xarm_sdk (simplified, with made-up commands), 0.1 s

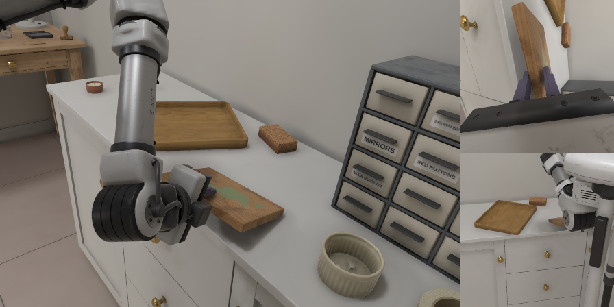R 389 -392 47, 77 -42 -49, 36 -34 87, 24. Camera -108 -373 427, 86 -10 -49, -6 -99 9
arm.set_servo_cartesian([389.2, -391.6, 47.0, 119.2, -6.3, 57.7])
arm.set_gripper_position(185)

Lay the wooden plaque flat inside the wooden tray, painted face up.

arm.set_servo_cartesian([393.2, -394.8, 64.9, 118.6, -6.4, 57.6])
arm.set_gripper_position(4)
